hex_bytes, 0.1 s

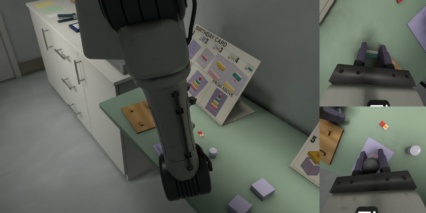R 87 748 803, 25 81 53, 91 -1 -42, 28. L 70 798 979, 46 85 -24, -47 0 -88, 31. Base. Camera 825, 0 62 79, 100 0 0

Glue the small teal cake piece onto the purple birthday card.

81C80780C7A08797BAFFC84280579280A8007F2BB2800800800
